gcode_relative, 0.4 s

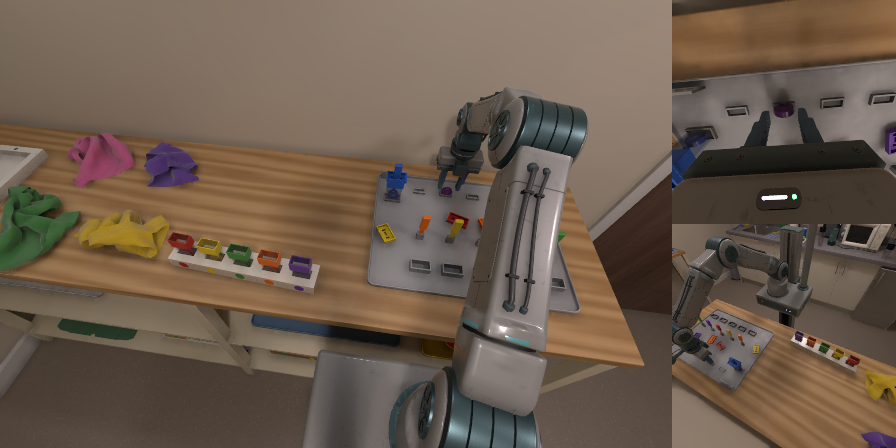R 698 -73 908, 0 0 -100, -1 -100 0, 40. Base. Camera -2 161 1573, 60 9 -79, 15 -99 0

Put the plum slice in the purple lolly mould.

G91 G1 X-0.1 Y0.4 Z-17.8
